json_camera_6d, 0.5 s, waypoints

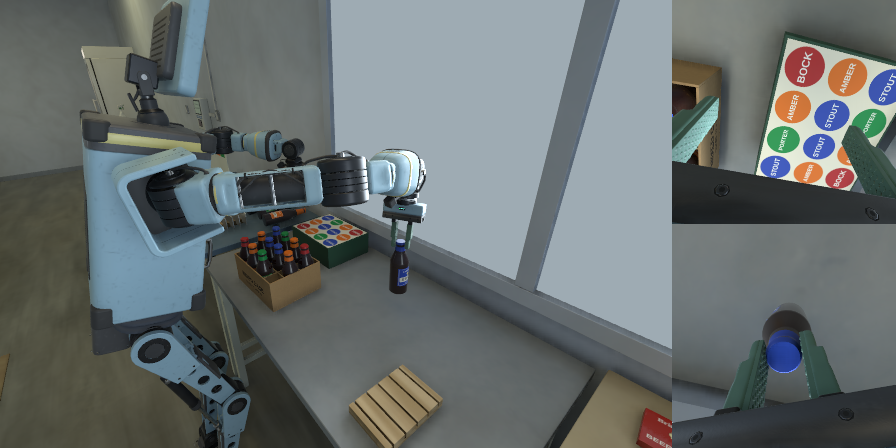R 187 56 914, -5 97 25, -89 -16 44, 29. L -155 -103 1306, 5 91 42, 79 -29 54, 110. Base. Camera 1444, -3 -91 -42
{"right": {"position": [0.187, 0.056, 0.914], "rotation": [-0.462, 0.200, -0.864, -0.885, -0.162, 0.436], "gripper": 0.029}, "left": {"position": [-0.155, -0.103, 1.306], "rotation": [-0.612, -0.304, 0.730, 0.789, -0.290, 0.541], "gripper": 0.110}, "base": [0.000, 0.000, 0.000]}

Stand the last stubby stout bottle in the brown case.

{"right": {"position": [0.018, -0.019, 0.902], "rotation": [-0.461, 0.209, -0.862, -0.886, -0.162, 0.434], "gripper": 0.000}, "left": {"position": [-0.155, -0.103, 1.306], "rotation": [-0.612, -0.304, 0.730, 0.790, -0.290, 0.541], "gripper": 0.110}, "base": [0.000, 0.000, 0.000]}
